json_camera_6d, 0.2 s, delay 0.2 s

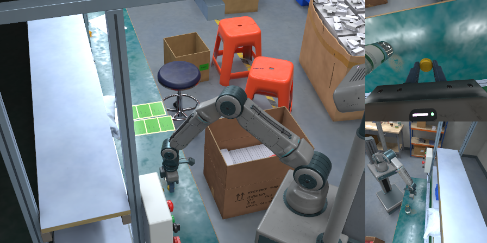R -50 278 2041, -1 75 66, 20 65 -74, 30. Camera 2412, 0 -76 -65
{"arm": {"position": [-0.050, 0.278, 2.041], "rotation": [0.980, -0.125, 0.153, 0.197, 0.646, -0.737], "gripper": 0.030}}

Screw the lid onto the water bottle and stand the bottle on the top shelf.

{"arm": {"position": [-0.052, 0.218, 2.033], "rotation": [0.767, -0.416, 0.489, 0.642, 0.506, -0.576], "gripper": 0.000}}
